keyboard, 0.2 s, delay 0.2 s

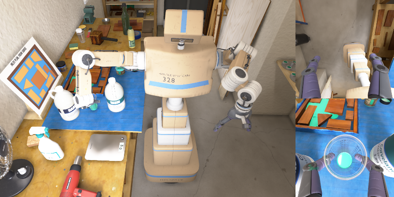R -393 981 920, -1 74 67, 100 0 2, 52, tips 0 -34 146, 0 34 146. L 362 772 542, 0 100 0, -100 0 2, 126, tips 0 75 146, 0 -74 147. Base. Camera 1056, -2 72 69, 100 3 0

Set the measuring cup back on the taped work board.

R> f1 s1 x15
